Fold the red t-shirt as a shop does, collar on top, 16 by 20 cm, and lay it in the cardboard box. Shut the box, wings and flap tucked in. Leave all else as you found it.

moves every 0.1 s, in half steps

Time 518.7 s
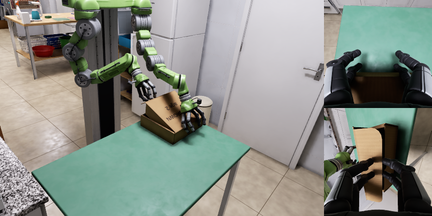C529 R494656559554567450451574546018t518483646i518517647m482517647r482484646e391646593 L557671514542582461432500426080t519548647i518452647m482452646r482549647e497619608

R504508498490500488500
R504508498488500489500m500499500
R504508498488500489500 L500500503
R501508499490500488500r500498501
R501508499491500489500i500499500m500498499
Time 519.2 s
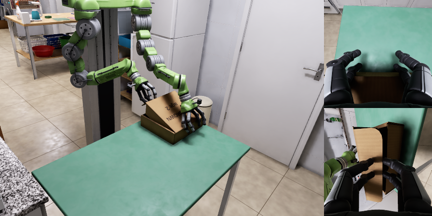C529 R495658558562555443460584537018t518483646i518518647m482518647r482484646e384647593 L558671514542582461432500426080t519548647i518452647m482452646r482548647e497619608

R503508500490500490500
R504508498490500490500r500498501
R504506498493500490500 Lr500499499
R501506499494500492500
R501506499493500493500
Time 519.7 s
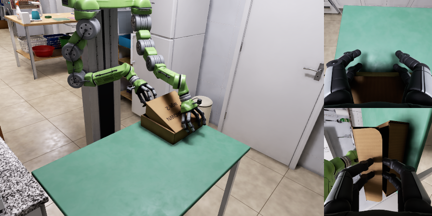C529 R496659557566545440467589531018t518483646i518517647m482517646r482483646e380648592 L558671514542582461433500426080t519548647i518452647m482452646r482548646e497619608

R503506500493502493500
R503504500494502495500r500498501
R501502501497500497500m500500501
hold
Lr500500501
Rr500498501
Rm500500499
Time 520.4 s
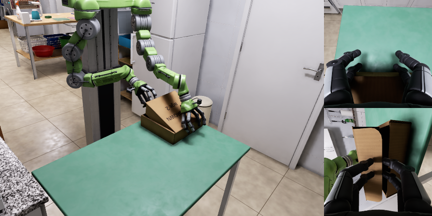C529 R497660557567540438470591528017t518483646i518517647m482517647r482483647e379648591 L558671514542582461433500426080t519548647i518452647m482452646r482548647e497619608

R501502499
R503504497
R504506496
R504506496
R507506495
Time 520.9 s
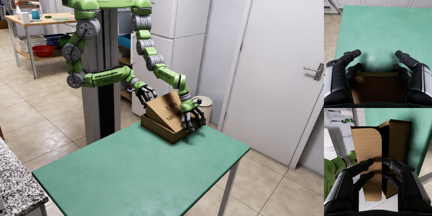C529 R497661556568540438470592527017t518483646i518517647m482517646r482482647e379648592 L558671514542582461433500426080t519548647i518452647m482452646r482548647e497619608

R507506495 Lm500500501
R507506495
R505506494r500499501
R507506493
R508506494
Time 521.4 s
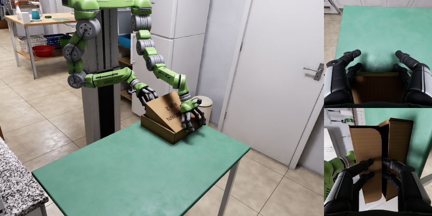C529 R499662555568540438471592527017t518483646i518517647m482517646r482483647e380649593 L558671514542582461433500426080t519548647i518452647m482452647r482548647e497619608

R507506495 Lm500501499r500500499
R507506495
R505504494
R505504494t500499501
hold
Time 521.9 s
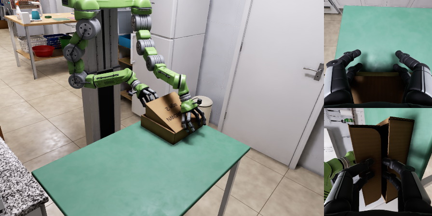C529 R500663554568540438470592527017t518484646i518517647m482517646r482483647e381649593 L558671514543582461433500426080t519548647i518452647m482453646r482548646e497619608

hold
Rt500498501 Lm500499500r500501500
hold
Lr500501501
R503502500t500497501
R501506501
R500508500
R500508500r500498500
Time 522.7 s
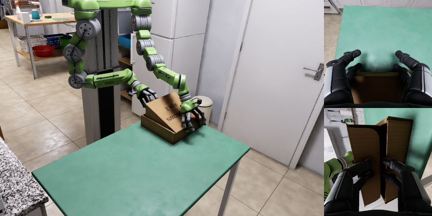C529 R500664554568540438471592527018t518483647i518517647m482517646r482483647e381649593 L558671514543582461433500426080t519548647i518452647m482452646r482548647e497619608

R500510500
R501512501
R500512503
R499510501
R499512501t501499501m500501501r500501500 Lr500500499
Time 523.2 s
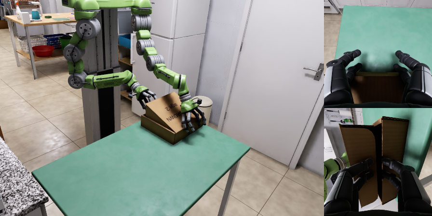C529 R499667554567540438470592527017t518482647i518516647m482517646r482482647e381649593 L558671514542582461433500426080t519548647i518452647m482452646r482548647e497619608

R500510503i500501500
R500510503
R499510501t500499500
R499510501
R497510503
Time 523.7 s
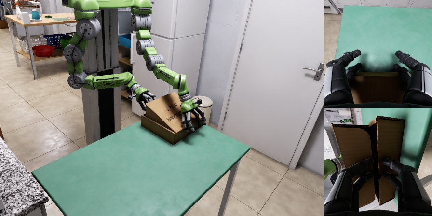C529 R499669554567540438470591528018t519482647i518517647m482517647r482482647e380649593 L558671514543582461433500426080t519548647i518452647m482452646r482548646e497619608

R497508503
R499506501
Rt499500500
hold
Lm500499501
Lr500500501
L497498503
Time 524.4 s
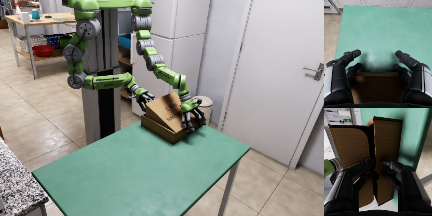C529 R499671554567541438470591528018t518483647i518517647m482517647r482483647e380649593 L558671514543582461433500426080t519548647i518452647m482451647r482548647e497619608

L496496504m500501500
L495492506
R501498501 L495490506r500501500
Rt501500500 L493490507
R503498500 L493490507r500501499
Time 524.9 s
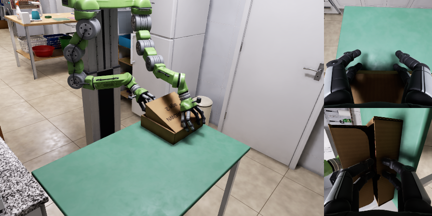C529 R499671554567541438470591528017t518484646i518517647m482517647r482483647e380649593 L557669515543582461433500426080t519548647i518452647m482452647r482548647e496620609

R503498500 L495488506m500500499
R503498500t500499501 L495490506
L493490507
Rt500498501 L493492507
L493492507
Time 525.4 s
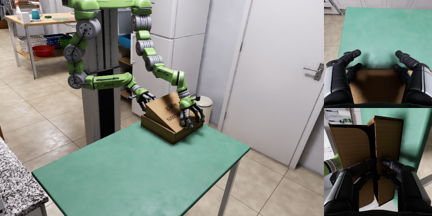C529 R499670554567541438470591528016t519484646i518517647m482517647r482483647e380649593 L556667516543582461433500426080t519548647i518452647m482452646r482548646e496621610

R501498501t500497501 L492492509
L492494509
L492496509m500500501
L492496509
Rt500496501 L492498509
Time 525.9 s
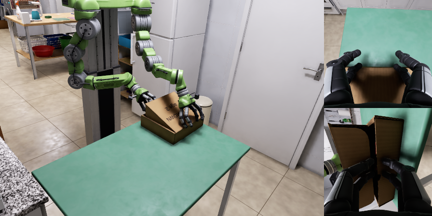C529 R499670554567541438470591528016t519484646i518517647m482517647r482483647e380649593 L554665517543581461433500426080t519548647i518452647m482452647r482548646e495622612

L490500510
L489500512
Rm500499499 L488502513
Rt499496501 L484502515m500500499
L481500518
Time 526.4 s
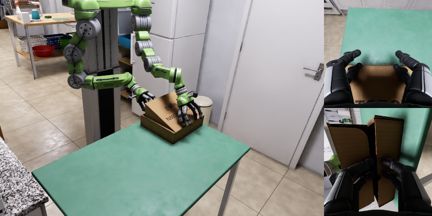C529 R499671554567541438470591528018t518483646i518517646m482518646r482483647e380649593 L552664519543581460433499426080t519548647i518452647m482452647r482548646e493623613

L480500519
Rm500498500 L480500519
Rm500498501 L482500519r500500501
L482502519
Rt500497502 L484502518m500501500
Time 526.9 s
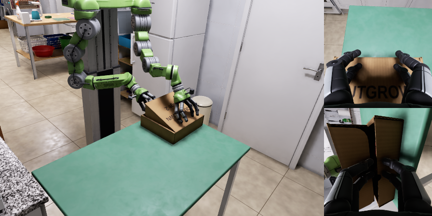C529 R499670554567541438470591528018t518483646i518517647m482517647r482483647e380649593 L548662523543581460433499426080t519548647i518452647m482452646r482549647e491625617

L484504518
Rm500498500 L484506518
Rt501497501 L484506518m500500501r500499500
L484508515
L484510515
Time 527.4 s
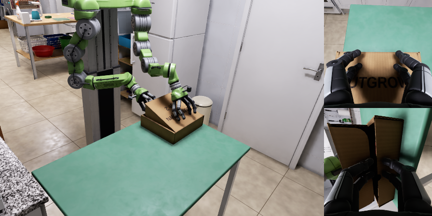C529 R499670555567541438470591528018t518483647i518517647m482517647r482483647e380649593 L545660526543581460433499426080t519548647i518452647m482452647r482548647e488627620

Rt501497501 L485510516
Rm500498500 L485512516
Rt500497501 L485512516
L486512515
L488512513
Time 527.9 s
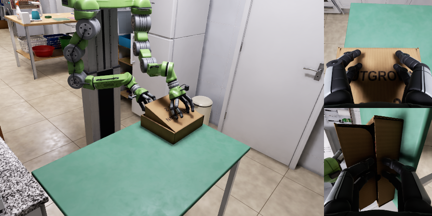C529 R499671555567541438470591528017t519484647i518517647m482517647r482483647e380649593 L542660529543581460432499426080t519548647i518452647m482452647r482548647e487629623

Rt500496501 L489514512
L492514509m500501500
Rt500495501 Lr500499500
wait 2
Rt499495501 L495514509
L492514512
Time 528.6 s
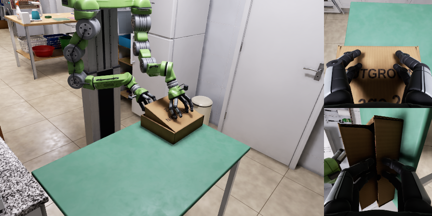C529 R499671555567541438470591528017t519484646i518517647m482517647r482484646e380649593 L541660529543581460432499426080t519548647i518452647m482452647r482548647e486629624

R503496500t499495501 L489514512m500501500
Rt500494501r500498500 L488514513
L486516515
R500496500t500494502r500497501 L485516516
L485516516
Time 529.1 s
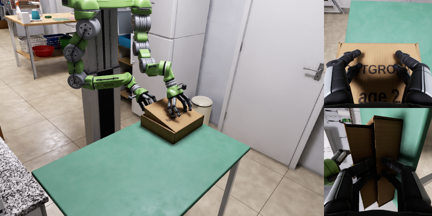C529 R499671555567541438470591528017t518484645i518517647m482516647r482485646e380649593 L539660531543581460432500426080t519548647i518452647m482452647r482548647e485630626

R501496501m500500499 L485516516
Rt501494503m500501500r500496501 L486516515
R501494501 L489516512
Rt501493503 L493516510r500500499
Rm500501500r500495501
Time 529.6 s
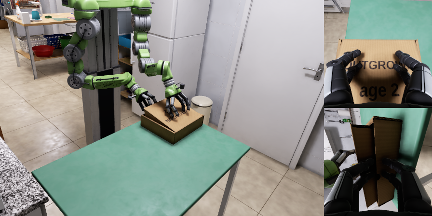C529 R498671555567541438470591528016t519484646i518517647m482516647r482484646e380649593 L536660533543581460432500426080t519548647i518452647m482452647r482548647e483631628

hold
Rt500492502r500496502 Lm500499500
Rt500490502i500502500m500503500r500493502 Lr500500501
R503496500t500483501i500508500m500508500r500486501 L496516507
R501496501t500475501i500513500m500513500r500479501 L496518507
R499494504t500468499i500517500m500517500r500471499 L496520507m500499500
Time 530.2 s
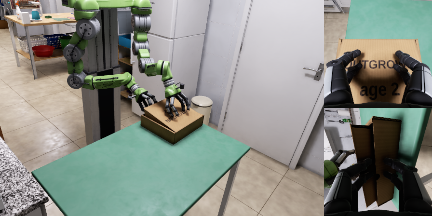C529 R498671555567541438470591528030t519477646i518523647m482523647r482477646e379649592 L536660534543581460432500426080t519548647i518452647m482452646r482548646e483631628

R499492504t500464498i500519500m500519500r500466498 L496522507
R499490504t500461496i500519500m500519500r500463496 L495526509
R499488504t500465495i500514500m500514500r500467495 L495532509m500499501r500501501
R497488506t500472496r500473496 L493538510
R497486506 L493542510
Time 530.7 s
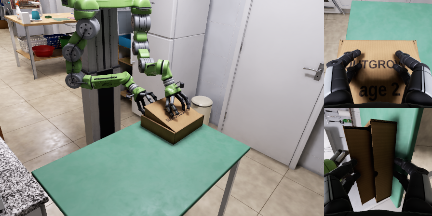C529 R495670557567540438470591527093t519437643i518546647m482546647r482446644e377648591 L536660534544580459432499426080t519548647i518452647m482452646r482548646e483631628

R496488507t500500501r500487499 L495540509
R486492512t500518505i500501500r500512504 L500510503
R482492513t500521505r500519505 L497508503
R479490514t500515503r500518504 L497508503m500501500
R478488515 L497510503
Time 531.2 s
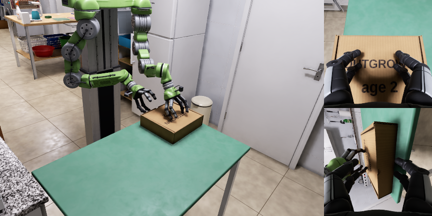C529 R492668560567541438470591528082t518449647i518548647m482547647r482447646e374647589 L535664535543581461432500426080t519548647i518452647m482451647r482548647e483633629

R478488512r500505500 L499512504
R479490511
R481490512 L499514504r500499500
R483490512 Lm500502501r500499500
R486490509 L499516504
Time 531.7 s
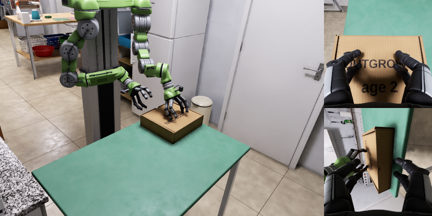C529 R487665563567541438470591528080t518452647i518548647m482547647r482452647e370645586 L535664535543581460432500426079t519548647i518452647m482451646r482549647e483633629

R490494505
hold
R501500501 Lm500503501
Lr500499500
hold
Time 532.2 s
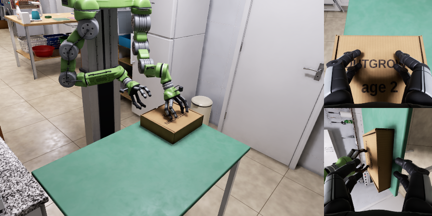C529 R486664563567541438470591528080t518452647i518548647m482547647r482452647e369645585 L535664535543581461432500426079t519548647i518452647m482451647r482549646e483633629

hold
Lm500503500r500498500
hold
R501500501 Lm500504500
Lr500498501
R501500501
hold
Lr500497501
hold
Lm500505501
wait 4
Lr500496500
hold
Lm500506501
hold
hold
hold
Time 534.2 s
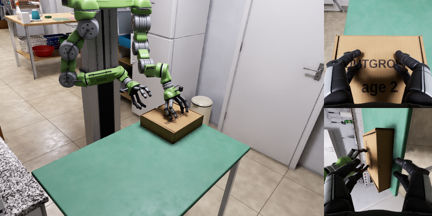C529 R486664563567541438470591528080t518452647i518548647m482547647r482452647e369645585 L535664535543581461432500426079t519548647i518452647m482451647r482549646e483633629

hold
hold
Lm500507500
Lr500495500
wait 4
Rt500497500i500504500m500504500r500496500 L499508504t500503500i500497500m500504501r500498501
R499498501t500491500i500510500m500510500r500491500 L499498504t500509500i500491500m500497501r500505501
R497496503500498500500t500486500i500515500m500515500r500485500 L500488503500500500500t500514500i500486500m500489501r500513501
R496494504t500484500i500517500m500517500r500483500 L500476503499500499500t500515500i500483500m500479500r500522500
R493492505500498500500t500485500i500518500m500518500r500482500 L500468506497500497500t500515500i500482500m500477499r500522499
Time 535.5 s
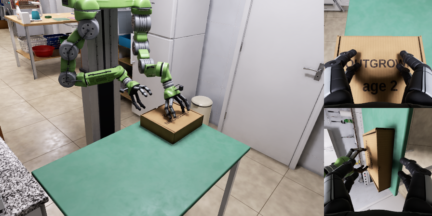C529 R486664563568541439470591527102t519441647i518559647m482559647r482441647e368644585 L535663535543582461432500426101t519559647i518442647m482446648r482556648e483632629

R492492506500498500500t500487499 L499468507t500513500i500487500
R490492507500498500500t500495500 L500468508499500499500t500508500r500506499
R492492506500498500500t500497500 L502468510499500499500i500498500
R492492506500496500500 L503468511497500497500
R490492507500496500500 L505466515496500496500
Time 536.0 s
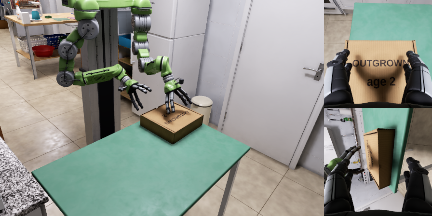C529 R484662565569541441469591527126t519426647i518574647m482574647r482426647e366643584 L536654537544580459432500427126t519574647i518426647m482426647r482574647e482631630

R486492506499494499500 L508468527494500495500
R485492508499494499500 L510466536494500495500
R482490508500494500500 L513468550495500493500e493514534
R482490508500494500500 L518468560494500492500e493518540
R482492508500492500500 L519472564493500493500e490516546
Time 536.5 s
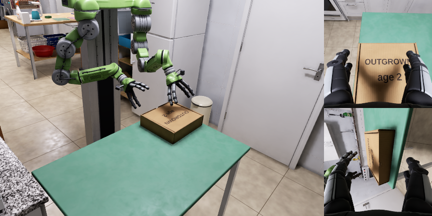C529 R480659566572541444468591525126t519426647i518574647m482574647r482426647e360640582 L539645547549575455432500427126t519574647i518426647m482426647r482574646e481634638

R482492508500492500500 L521472566493498493500e490512546
R480492506500494500500 L521478566495498493500e489514544
R482492508500494500500 L522482564495500493500
R482494508499494499500 L521484563494500495500
R485494508499494499500 L521486563494500495500
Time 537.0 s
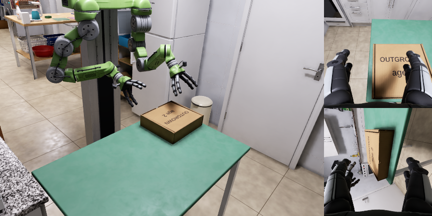C529 R475658568576541449466591523126t519426647i518574647m482574647r482426647e353636579 L545639564553569451432499427126t519574647i518426647m482426647r482574646e478637651

R485494508500494500500 L521488560495500493500
R485494508500494500500 L522488561497498494500
R486494506500494500500 L521490560497498494500
R486496506499494501500 L519492559496500496500
R488496508500494500500 L518494555496500496500
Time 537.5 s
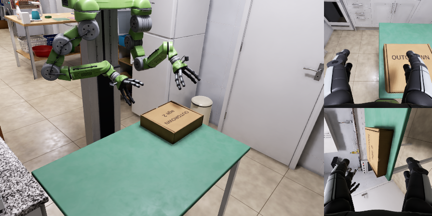C529 R471656569578541453465591521126t519426647i518574647m482574647r482426647e348631577 L550637578556565448432500427126t519574647i518426647m482426647r482574646e474639661

R489496506 L518496552
R490496505500496500500 L517498546498498496500
R493498505 L514498538498500496500
R494500503 L508498524
L503498508499500499500
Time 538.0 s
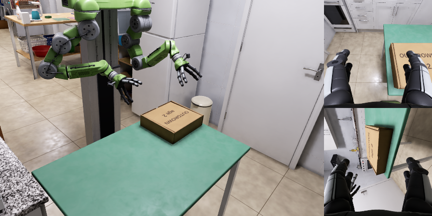C529 R469656571580541456464591520126t519426647i518574647m482574647r482426647e346629574 L554636590558562446432500427126t519574647i518426647m482426647r482574646e470640665

hold
hold
hold
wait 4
L501502501
hold
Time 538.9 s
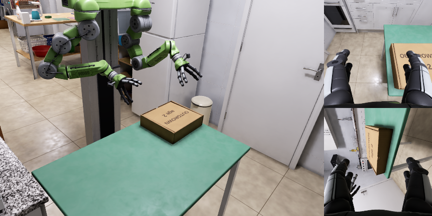C529 R469656571580541456464591520126t519426647i518574647m482574647r482426647e346629574 L555636590558561446432500427126t519574647i518426647m482426647r482574646e470640665

hold
L500500500
hold
hold
hold
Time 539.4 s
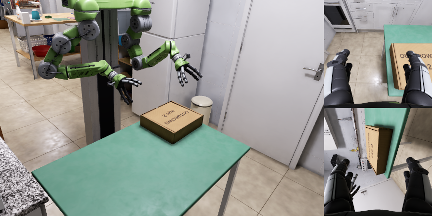C529 R469656571580541456464591520126t519426647i518574647m482574647r482426647e346629574 L555636590558561446432500427126t519574647i518426647m482426647r482574646e470640665

hold
hold
